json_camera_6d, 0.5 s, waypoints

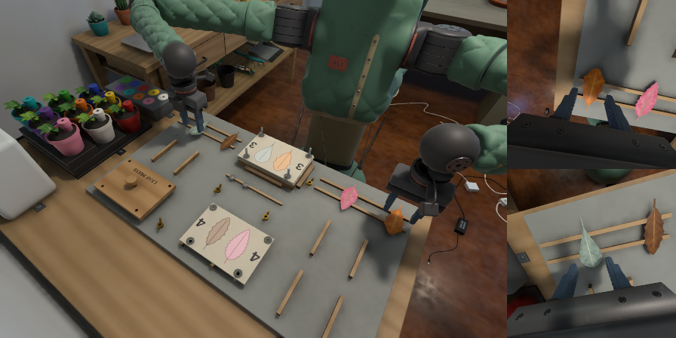R -189 -139 849, 0 66 75, 83 42 -37, 50. L 344 101 636, 1 66 75, -83 -42 38, 50. Camera 598, 0 -66 -75
{"right": {"position": [-0.189, -0.139, 0.849], "rotation": [0.561, -0.622, 0.545, 0.828, 0.420, -0.372], "gripper": 0.050}, "left": {"position": [0.344, 0.101, 0.636], "rotation": [-0.565, 0.623, -0.541, -0.825, -0.420, 0.378], "gripper": 0.050}}

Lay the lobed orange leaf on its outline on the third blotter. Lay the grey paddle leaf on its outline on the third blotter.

{"right": {"position": [-0.188, -0.125, 0.863], "rotation": [0.561, -0.623, 0.546, 0.828, 0.420, -0.372], "gripper": 0.050}, "left": {"position": [0.346, 0.115, 0.652], "rotation": [-0.564, 0.623, -0.541, -0.826, -0.420, 0.377], "gripper": 0.050}}
